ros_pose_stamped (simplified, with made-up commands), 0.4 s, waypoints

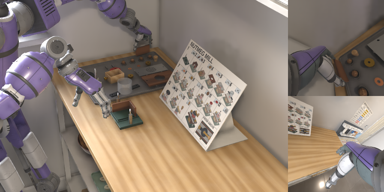R 457 -154 312, 0 0 -100, 100 0 0, 96, tips 15 -12 123, 21 106 124, 4 106 125, -13 107 122. L 268 778 65, -17 12 -98, -58 -82 0, 54, tips 15 0 125, 15 -94 127, 6 -45 63, -10 -42 56. Base. Camera 1050 -1220 1120, -31 79 -54, 93 36 0
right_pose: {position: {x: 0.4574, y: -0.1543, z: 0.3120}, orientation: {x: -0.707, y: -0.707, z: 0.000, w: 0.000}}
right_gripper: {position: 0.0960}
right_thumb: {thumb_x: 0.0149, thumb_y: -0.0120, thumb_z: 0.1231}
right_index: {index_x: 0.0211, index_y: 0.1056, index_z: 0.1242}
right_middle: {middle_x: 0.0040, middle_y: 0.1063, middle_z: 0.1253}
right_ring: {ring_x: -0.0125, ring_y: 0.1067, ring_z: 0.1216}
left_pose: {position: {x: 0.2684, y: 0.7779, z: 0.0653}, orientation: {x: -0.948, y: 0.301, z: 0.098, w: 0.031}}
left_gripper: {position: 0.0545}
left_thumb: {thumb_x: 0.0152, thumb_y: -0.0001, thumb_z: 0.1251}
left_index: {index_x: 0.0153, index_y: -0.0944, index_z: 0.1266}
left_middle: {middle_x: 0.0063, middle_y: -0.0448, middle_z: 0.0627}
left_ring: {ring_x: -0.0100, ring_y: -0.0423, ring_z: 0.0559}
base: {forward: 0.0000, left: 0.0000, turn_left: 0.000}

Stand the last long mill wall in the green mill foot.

right_pose: {position: {x: 0.4572, y: -0.1544, z: 0.3120}, orientation: {x: -0.707, y: -0.707, z: 0.000, w: 0.000}}
left_pose: {position: {x: 0.2683, y: 0.7769, z: 0.0816}, orientation: {x: -0.948, y: 0.301, z: 0.098, w: 0.030}}
left_gripper: {position: 0.0395}
left_thumb: {thumb_x: 0.0156, thumb_y: -0.0126, thumb_z: 0.1260}
left_index: {index_x: 0.0157, index_y: -0.0821, index_z: 0.1281}
left_middle: {middle_x: 0.0063, middle_y: -0.0449, middle_z: 0.0624}
left_ring: {ring_x: -0.0100, ring_y: -0.0414, ring_z: 0.0564}
base: {forward: 0.0003, left: -0.0012, turn_left: 0.000}
